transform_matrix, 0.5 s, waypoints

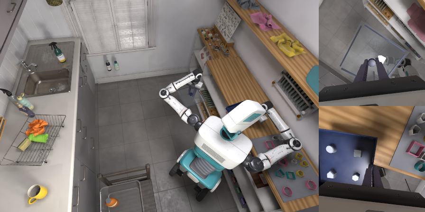R 461 -98 117, -1 0 -100, -44 -90 0, 4. L 323 439 168, -1 0 -100, 25 -97 0, 29. Base. Camera -617 36 1408, 43 35 -83, 67 -74 4
right matrix: 0.898 -0.439 -0.008 0.461 -0.439 -0.898 0.001 -0.098 -0.008 0.003 -1.000 0.117; gripper: 0.004
left matrix: 0.969 0.246 -0.011 0.323 0.246 -0.969 -0.004 0.439 -0.012 0.001 -1.000 0.168; gripper: 0.029
base: 0.000 0.000 0.000

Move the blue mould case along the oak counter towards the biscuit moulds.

right matrix: 0.899 -0.438 -0.002 0.460 -0.438 -0.899 0.013 -0.098 -0.008 -0.010 -1.000 0.119; gripper: 0.000
left matrix: 0.969 0.247 -0.007 0.322 0.247 -0.969 -0.003 0.439 -0.008 0.001 -1.000 0.169; gripper: 0.019
base: 0.068 -0.008 -0.223
